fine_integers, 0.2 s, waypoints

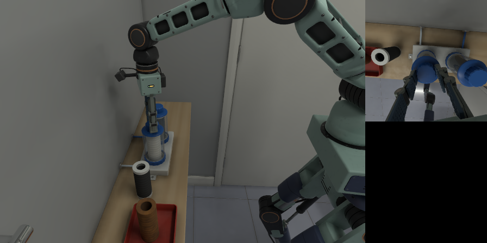R 636 0 193, 0 1 -100, 43 -90 0, 44. Base. Camera 434 610 611, 13 -83 -55, -99 -15 0
63554,5,19344,-30584,-6936,-94,4448,0,0,0

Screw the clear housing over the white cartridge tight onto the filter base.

63534,35,19211,-31037,-5091,-90,3527,-36,0,0
